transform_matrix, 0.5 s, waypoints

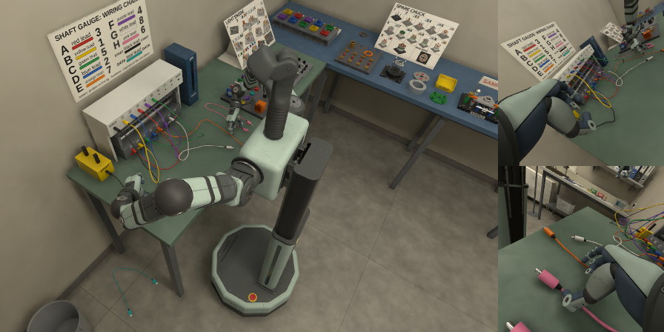R 353 -328 871, -40 15 -91, 14 99 10, 42, tips 13 2 99, 13 76 100, 5 37 63, -9 34 55. L 393 301 1102, 5 -41 -91, -67 66 -34, 14, tips 14 -21 90, 14 -58 91, 6 -37 62, -8 -34 55. Base. Camera -178 748 2106, 23 -57 -79, -88 -47 8
right matrix: -0.906 0.141 -0.398 0.353 0.089 0.985 0.145 -0.328 0.413 0.096 -0.906 0.871; gripper: 0.042; thumb: 0.013 0.002 0.099; index: 0.013 0.076 0.100; middle: 0.005 0.037 0.063; ring: -0.009 0.034 0.055
left matrix: -0.743 -0.668 0.046 0.393 -0.623 0.664 -0.413 0.301 0.245 -0.336 -0.909 1.102; gripper: 0.014; thumb: 0.014 -0.021 0.090; index: 0.014 -0.058 0.091; middle: 0.006 -0.037 0.062; ring: -0.008 -0.034 0.055
base: 0.000 0.000 0.000

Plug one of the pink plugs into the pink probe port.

right matrix: -0.903 0.143 -0.406 0.354 0.092 0.986 0.142 -0.329 0.421 0.091 -0.903 0.886; gripper: 0.028; thumb: 0.013 0.012 0.091; index: 0.013 0.066 0.092; middle: 0.005 0.036 0.062
left gripper: 0.013; middle: 0.006 -0.036 0.062; ring: -0.009 -0.034 0.056
